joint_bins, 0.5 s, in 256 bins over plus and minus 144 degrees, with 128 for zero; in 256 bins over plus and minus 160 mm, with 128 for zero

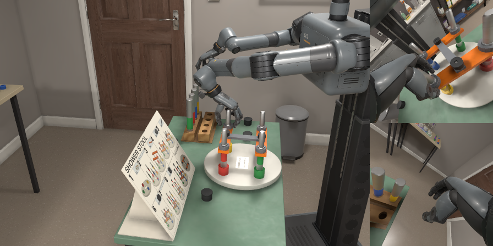R joints -32 63 18 124 37 -65 50, 430 -521 234, 0 -1 -100, 86 -51 0, 49, tips 17 14 124, 26 79 124, 6 80 125, -13 41 67. L joints 86 9 -91 70 120 -94 -126, 428 -83 166, 0 1 -100, 94 -34 0, 45, tips 17 -16 123, 26 -77 125, 6 -77 124, -13 -40 66. Torso joints 714. Base. Camera 800 1314 916, -12 -88 -46, -99 15 -3

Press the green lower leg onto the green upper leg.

128 128 128 128 128 128 128 130 128 128 128 128 128 128 128 128 128 128 128 128 128 126 128 127 125 125 121 41 131 101 120 127 141 125 128 141 124 128 128 126 128 128 128 128
